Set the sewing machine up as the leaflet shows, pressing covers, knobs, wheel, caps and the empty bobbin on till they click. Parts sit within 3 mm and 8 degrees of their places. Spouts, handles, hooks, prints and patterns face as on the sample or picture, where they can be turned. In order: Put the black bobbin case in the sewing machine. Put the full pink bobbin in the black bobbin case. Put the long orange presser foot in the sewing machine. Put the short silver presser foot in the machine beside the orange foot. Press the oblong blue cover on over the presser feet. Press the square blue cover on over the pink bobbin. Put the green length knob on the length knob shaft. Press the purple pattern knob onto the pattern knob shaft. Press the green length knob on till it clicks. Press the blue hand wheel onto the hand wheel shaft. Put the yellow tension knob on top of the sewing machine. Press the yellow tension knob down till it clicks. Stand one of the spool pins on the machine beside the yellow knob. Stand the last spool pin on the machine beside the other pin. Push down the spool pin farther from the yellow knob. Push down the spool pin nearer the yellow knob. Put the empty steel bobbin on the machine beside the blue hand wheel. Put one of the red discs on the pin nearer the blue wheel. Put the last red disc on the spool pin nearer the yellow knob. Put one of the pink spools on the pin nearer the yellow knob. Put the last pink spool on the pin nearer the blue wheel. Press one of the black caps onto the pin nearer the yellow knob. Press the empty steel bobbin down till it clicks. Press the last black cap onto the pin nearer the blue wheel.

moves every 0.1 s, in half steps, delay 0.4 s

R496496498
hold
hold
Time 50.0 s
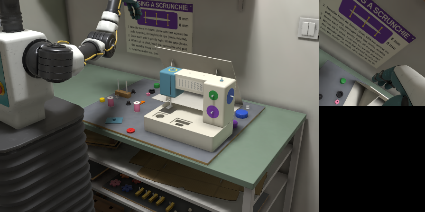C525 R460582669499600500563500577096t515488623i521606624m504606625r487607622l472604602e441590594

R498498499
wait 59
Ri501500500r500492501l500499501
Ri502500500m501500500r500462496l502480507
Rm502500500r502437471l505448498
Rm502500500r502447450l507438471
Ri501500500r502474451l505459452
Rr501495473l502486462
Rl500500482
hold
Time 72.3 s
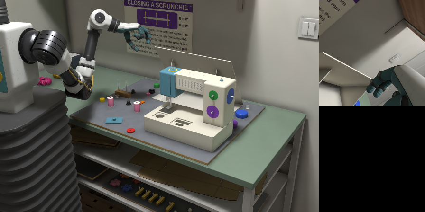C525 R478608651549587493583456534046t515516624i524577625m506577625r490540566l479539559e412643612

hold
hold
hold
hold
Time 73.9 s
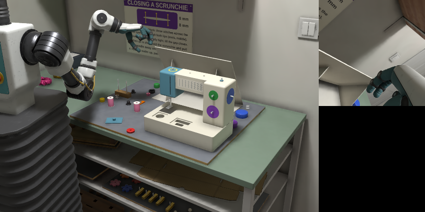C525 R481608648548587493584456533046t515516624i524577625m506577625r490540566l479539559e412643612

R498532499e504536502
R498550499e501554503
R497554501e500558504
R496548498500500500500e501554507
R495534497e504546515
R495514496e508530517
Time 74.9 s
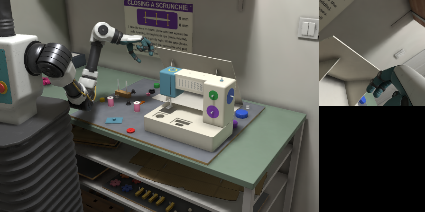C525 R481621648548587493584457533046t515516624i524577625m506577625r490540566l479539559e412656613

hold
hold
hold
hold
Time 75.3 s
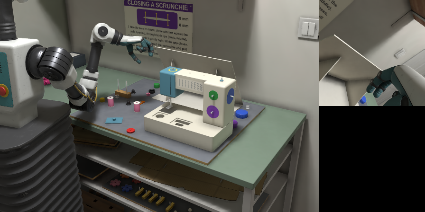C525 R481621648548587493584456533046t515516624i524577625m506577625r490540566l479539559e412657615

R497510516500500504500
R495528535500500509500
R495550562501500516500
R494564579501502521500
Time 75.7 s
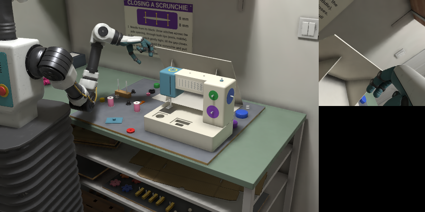C525 R481621648548587493584456533046t515516624i524577625m506577625r490540566l479539559e412658614

R494572588501502522500
R495576590502500523500
R497580591502500523500
R501580591504500524500
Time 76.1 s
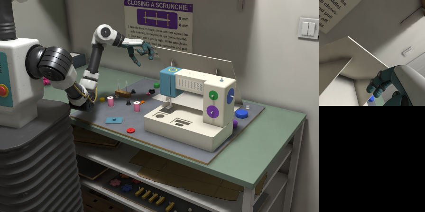C525 R480628656542591493587462533046t515516624i524577625m506577625r490540566l479539559e412657615

R506580591503498526500
R509580590505496527500
R513578586508496526500
R513574581508496526500
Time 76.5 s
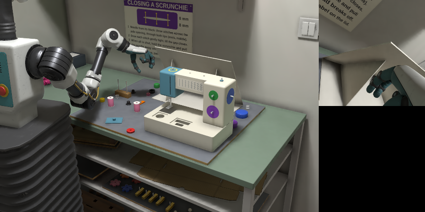C525 R480644673527596493592476532046t515516624i524577625m506577625r490540566l479539559e413655616

R512560565508496521500
R508540548508496517500
R505520527505498509500
R502504510
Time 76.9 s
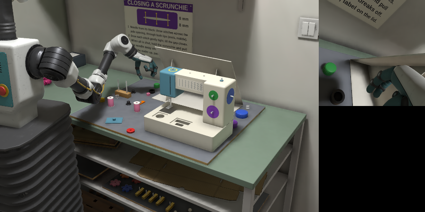C525 R481660690510599497594491533046t515516624i524577625m506577625r490540566l479539559e419651620

R497496501502500501500
R496496498
hold
hold
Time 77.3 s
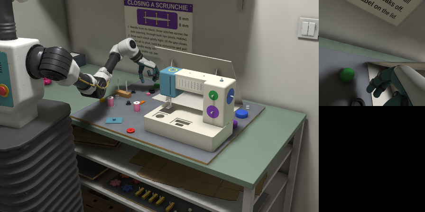C525 R483668699500600500594500535046t515516624i524577625m506577625r490540566l479539559e424646623

hold
hold
hold
hold
hold
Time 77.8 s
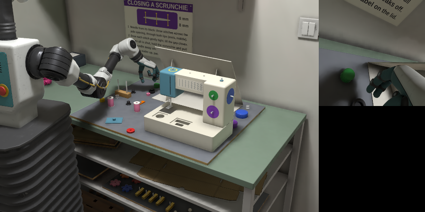C525 R483668699500600500594500535046t515516624i524577625m506577625r490540566l479539559e424646623

hold
hold
hold
hold
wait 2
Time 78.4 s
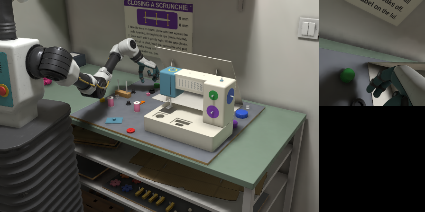C525 R483668699500600500594500535046t515516624i524577625m506577625r490540566l479539559e424646623

hold
hold
hold
hold
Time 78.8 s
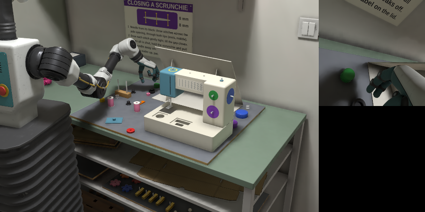C525 R483668699500600500594500535046t515516624i524577625m506577625r490540566l479539559e424646623

hold
hold
hold
hold
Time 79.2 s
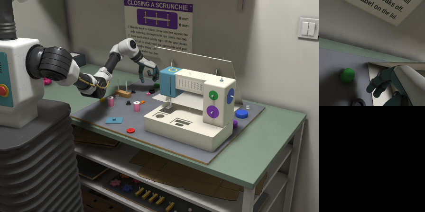C525 R483668699500600500594500535046t515516624i524577625m506577625r490540566l479539559e424646623

hold
hold
hold
hold
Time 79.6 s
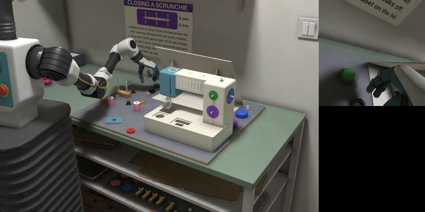C525 R483668699500600500594500535046t515516624i524577625m506577625r490540566l479539559e424646623

hold
hold
hold
hold
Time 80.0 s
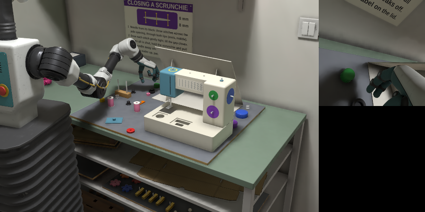C525 R483668699500600500594500535046t515516624i524577625m506577625r490540566l479539559e424646623

hold
hold
hold
hold
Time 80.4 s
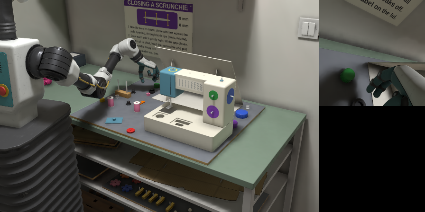C525 R483668699500600500594500535046t515516624i524577625m506577625r490540566l479539559e424646623

hold
R507516499
R517536497
R521548497498500499500
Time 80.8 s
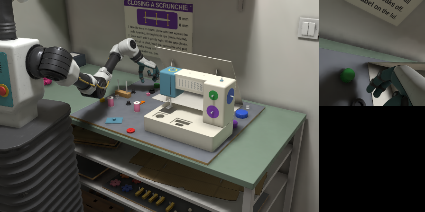C525 R483668699500600500594500535046t515516624i524577625m506577625r490540566l479539559e424646623

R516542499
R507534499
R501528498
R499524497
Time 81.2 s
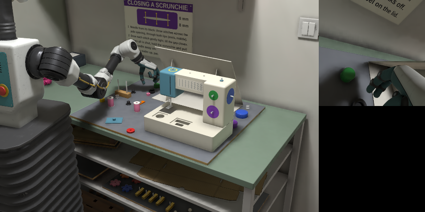C525 R484671699500600500594500535046t515516624i524577625m506577625r490540566l479539559e425646622

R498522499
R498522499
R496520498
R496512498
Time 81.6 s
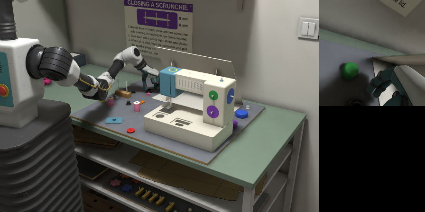C525 R487679699500600499594500535046t515516624i524577625m506577625r490540566l479539559e426647621

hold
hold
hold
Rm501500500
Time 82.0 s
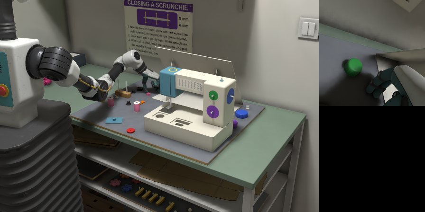C525 R487683699500600500594500535046t515516624i524577625m506577625r490540566l479539559e426648620

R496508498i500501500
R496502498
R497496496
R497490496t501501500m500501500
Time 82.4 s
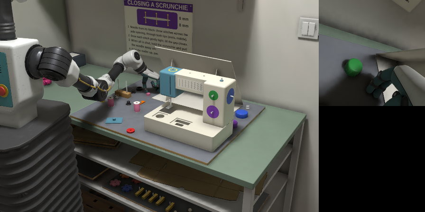C525 R487683699500600500594500535046t515516624i524577625m506577625r490540566l479539559e426648620

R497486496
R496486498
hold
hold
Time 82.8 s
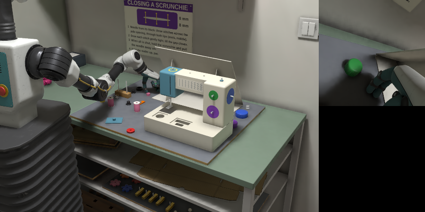C525 R487683699500600500594500535046t515516624i524577625m507577625r490540566l479539559e426648620

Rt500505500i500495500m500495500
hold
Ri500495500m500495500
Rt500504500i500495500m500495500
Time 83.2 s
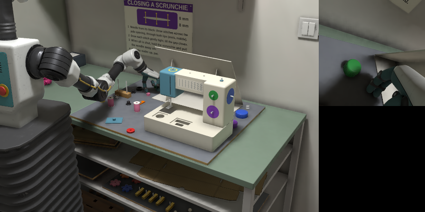C525 R487681699500600500594500535046t515517624i524577625m507578625r490540566l479539559e426648620

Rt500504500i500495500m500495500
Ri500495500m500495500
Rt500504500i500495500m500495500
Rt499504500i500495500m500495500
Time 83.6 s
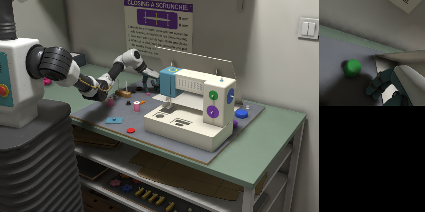C525 R487681699500600500594500535036t515521624i524572625m507573625r490540566l479539559e426648620

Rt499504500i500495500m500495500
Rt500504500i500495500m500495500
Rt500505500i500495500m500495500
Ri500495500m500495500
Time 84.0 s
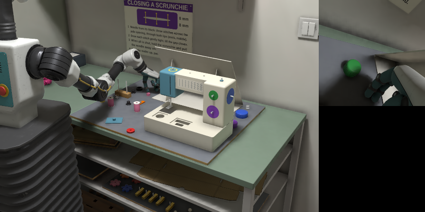C525 R487681699500600500594500535027t516525624i524567625m507567625r490540566l479539559e426648620

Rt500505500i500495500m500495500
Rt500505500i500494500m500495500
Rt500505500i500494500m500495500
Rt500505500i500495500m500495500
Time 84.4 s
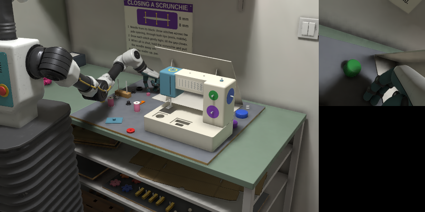C525 R487681699500600500594500535015t515530624i524560626m507561625r490540566l479539559e426648620

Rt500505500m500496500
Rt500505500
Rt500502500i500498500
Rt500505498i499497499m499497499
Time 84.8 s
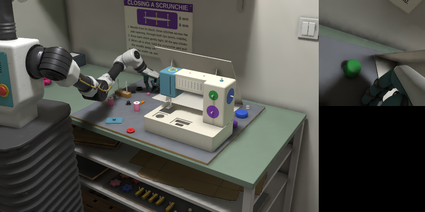C525 R487681699500600500594500535002t515536624i524553626m507554625r490540566l479539559e426648620

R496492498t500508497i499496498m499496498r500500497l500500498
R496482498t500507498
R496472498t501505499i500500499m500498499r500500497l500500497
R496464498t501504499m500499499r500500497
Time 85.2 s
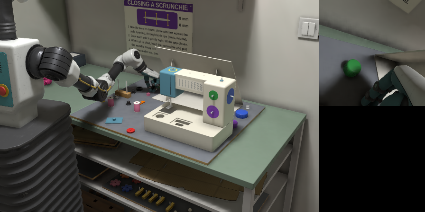C525 R487681699500600500594500535000t515540625i524551626m507551626r490540566l479539559e426648620

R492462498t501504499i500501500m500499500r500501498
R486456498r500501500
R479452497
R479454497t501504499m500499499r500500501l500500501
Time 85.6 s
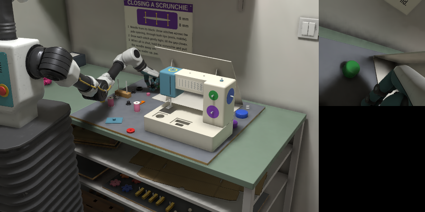C525 R487679699500600500594500535000t514540625i523548625m506550625r490540563l479539557e426648621

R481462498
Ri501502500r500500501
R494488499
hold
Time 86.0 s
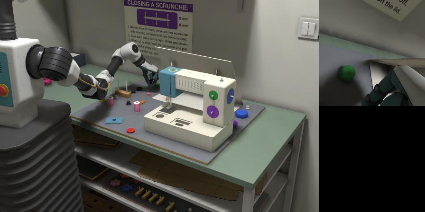C525 R485672698500600500594500535000t514540625i523548625m506550625r490541562l479539556e425647622

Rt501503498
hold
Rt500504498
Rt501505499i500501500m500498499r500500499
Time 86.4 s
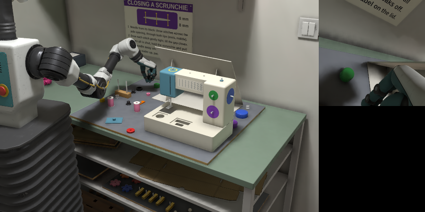C525 R483667698500600500594500535000t514540625i523548625m506550625r490541563l478539557e424646623

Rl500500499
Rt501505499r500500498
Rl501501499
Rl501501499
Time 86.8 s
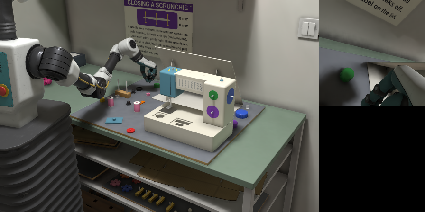C525 R483667698500600500594500535000t514540624i523548625m506550625r490541563l478539557e424646623

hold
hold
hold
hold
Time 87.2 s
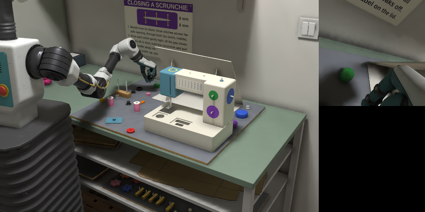C525 R483667698500600500594500535000t514540624i523548625m506550625r490541561l479540556e424646623

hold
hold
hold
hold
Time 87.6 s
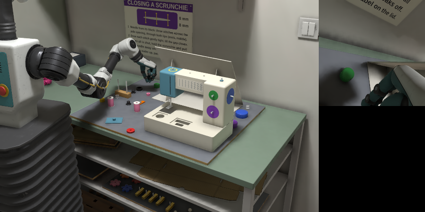C525 R483667698500600500594500535000t514540624i523548625m506550625r490541561l479540555e424646623

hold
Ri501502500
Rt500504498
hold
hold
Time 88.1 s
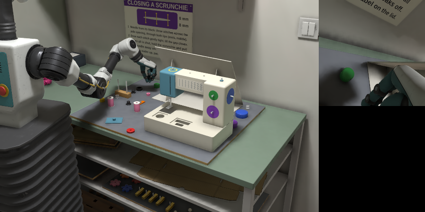C525 R483667698500600500594500535000t514540624i523548625m506550625r490541561l479540555e424646623

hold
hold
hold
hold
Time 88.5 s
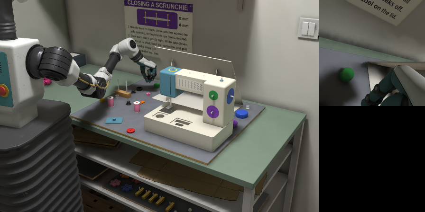C525 R483667698500600500594500535000t514540624i523548625m506550625r490541561l479540555e424646623

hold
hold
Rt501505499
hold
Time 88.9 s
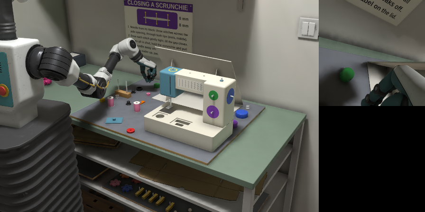C525 R483667698500600500594500535000t514540624i523548625m506549625r490541561l479540555e424646623

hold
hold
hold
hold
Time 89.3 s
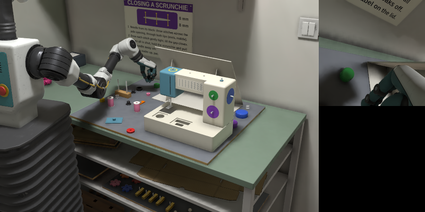C525 R483667698500600500594500535000t514540624i523548625m506549625r490541561l479540555e424646623

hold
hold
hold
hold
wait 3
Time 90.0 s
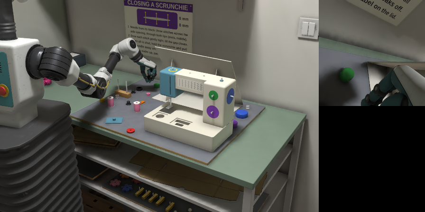C525 R483667698500600500594500535000t514540624i523548625m506549625r490541561l479540555e424646623

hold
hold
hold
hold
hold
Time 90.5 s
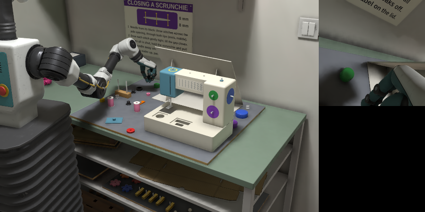C525 R483667698500600500594500535000t514540624i523548625m506549625r490541561l479540555e424646623

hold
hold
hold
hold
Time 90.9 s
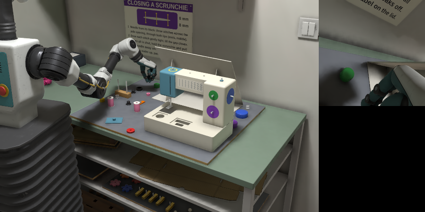C525 R483667698500600500594500535000t514540624i523548625m506549625r490541561l479540555e424646623

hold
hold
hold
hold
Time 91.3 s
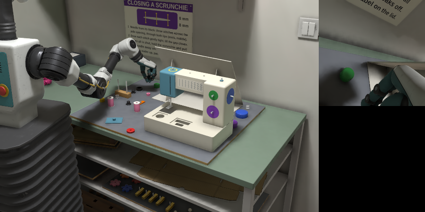C525 R483667698500600500594500535000t514540624i523548625m506549625r490541561l479540555e424646623

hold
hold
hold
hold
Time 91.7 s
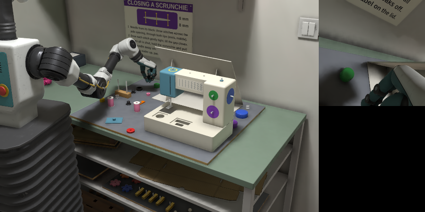C525 R483667698500600500594500535000t514540624i523548625m506549625r490541561l479540555e424646623

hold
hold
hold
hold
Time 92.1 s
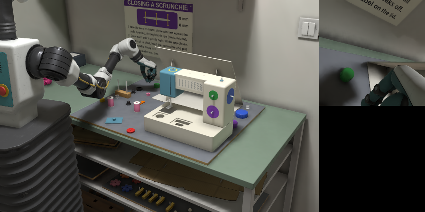C525 R483667698500600500594500535000t514540624i523548625m506549625r490541561l479540555e424646623

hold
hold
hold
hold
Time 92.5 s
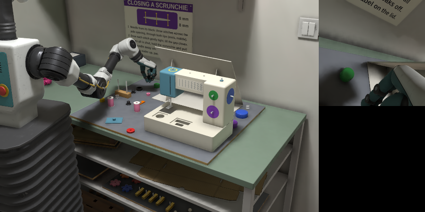C525 R483667698500600500594500535000t514540624i523548625m506549625r490541561l479540555e424646623

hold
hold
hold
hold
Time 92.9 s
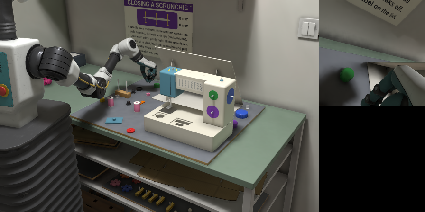C525 R483667698500600500594500535000t514540624i523548625m506549625r490541561l479540555e424646623

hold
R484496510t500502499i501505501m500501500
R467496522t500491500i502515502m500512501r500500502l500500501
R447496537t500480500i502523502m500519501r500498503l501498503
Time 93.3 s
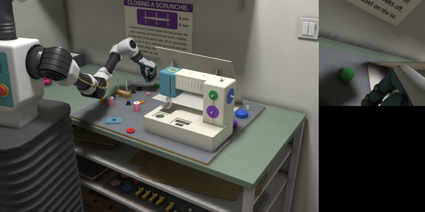C525 R483667698500600500594500535000t514540624i523548625m506549625r490541561l479540555e424646623

R438496544t500477500i501521499m500521500r500498503l500498503
R444496540i500517499m500517500r500499503l500499503
R455496530t501493500i498510499
R475496515m500505500
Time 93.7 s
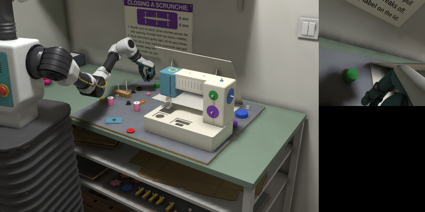C525 R479667701500600500594500535004t514536624i525555627m506556625r490541562l479540556e422645624

R489496506502500501500r500501501
hold
hold
hold
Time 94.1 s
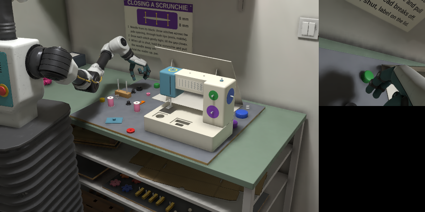C525 R470667708500600500594500535044t515517624i524576626m507576625r490539565l479539559e417640628

hold
hold
R497496496
hold
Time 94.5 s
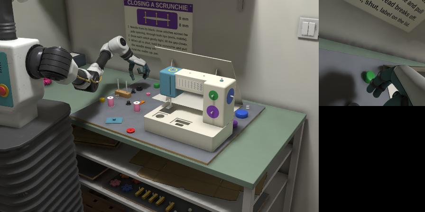C525 R469668709500600500594500535046t515517624i523577626m507577625r490540566l479539559e416640628

hold
hold
hold
hold
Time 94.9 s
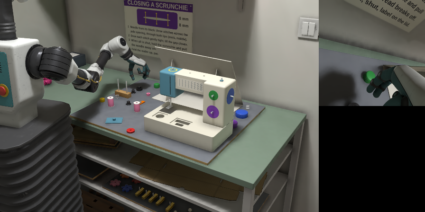C525 R469667709500600500594500535046t515517624i523577626m507577625r490540566l479539559e416640628

hold
hold
hold
hold
